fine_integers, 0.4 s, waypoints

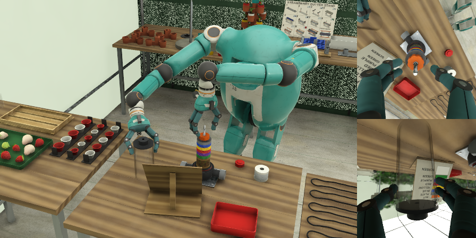R 729 -103 126, 53 68 -51, -79 61 -1, 77, tips 0 -48 145, 12 47 147, -12 47 147. L 588 88 223, 0 0 -100, -92 39 0, 58, tips 0 38 146, 12 -37 147, -12 -38 147. Base. Camera 1661 782 975, -69 -53 -49, -61 79 1
72891,-10348,12620,-9500,19357,5318,7724,0,-4767,14534,1152,4673,14677,-1152,4660,14685,58771,8817,22273,-17329,26167,8,5812,0,3802,14574,1151,-3687,14689,-1152,-3753,14695,0,0,0

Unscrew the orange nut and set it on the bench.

72792,-10407,12668,-9502,19371,5320,10966,0,-6442,14536,1151,6266,14678,-1152,6264,14685,58797,8743,19888,-17578,26054,-90,4254,0,2988,14577,1152,-2887,14692,-1152,-2838,14698,-4,-2,0
